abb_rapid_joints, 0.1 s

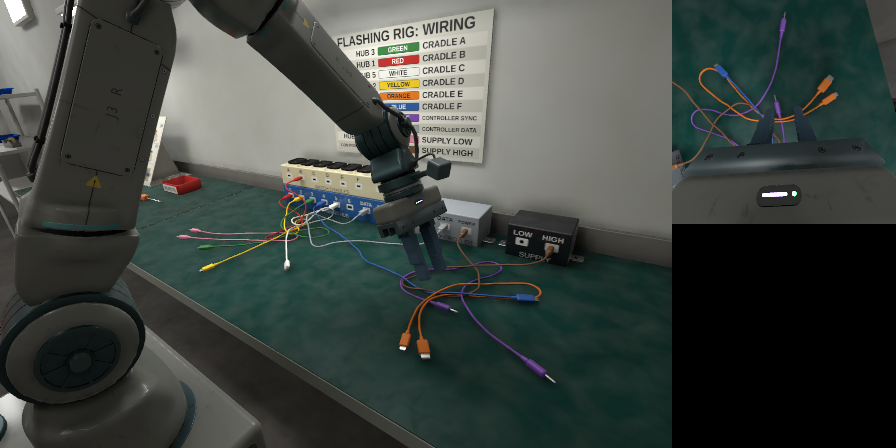R joints 12 21 -3 114 -33 49 110, 474 -199 81, -8 -42 -91, -98 20 -1, 29. Torso joints 461. Base. Camera 22 -413 382, 68 61 -40, 64 -77 -9
MoveAbsJ [11.8,20.6,-2.5,114.2,-33.0,48.6,110.3], vmax, fine, tool0;
g_MoveTo 28.7;
Set_torso [460.6];
Set_base [0.0,0.0,0.0];

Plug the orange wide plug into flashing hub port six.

MoveAbsJ [13.2,20.9,-4.4,114.1,-28.8,54.1,121.7], vmax, fine, tool0;
Set_base [0.1,0.0,0.0];
